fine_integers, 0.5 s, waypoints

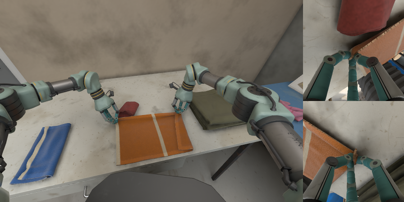R 631 -86 814, -10 18 -98, 34 -92 -20, 2, tips 0 -5 146, 0 12 145, -9 -4 146. L 516 244 819, -19 -39 -90, 44 -85 28, 0, tips 0 3 148, 10 -9 148, -3 -5 148. Base. Head 6 42. Camera 110 10 1346, 74 8 -67, 10 -99 0
63107,-8631,81367,-29021,-5215,943,230,0,-541,14613,-18,1224,14535,-913,-360,14581,51605,24417,81852,26986,5892,-3942,0,0,342,14785,989,-910,14781,-338,-520,14751,0,0,0,1043,7327

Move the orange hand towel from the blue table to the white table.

64010,-8800,80696,-29828,406,1312,3701,0,2080,12757,-2485,-1416,11726,2574,-1448,11674,51589,24469,81879,26985,5913,-3939,4310,0,-2694,12508,-2447,1436,11647,2878,1671,11459,-2,-5,1,1043,7325
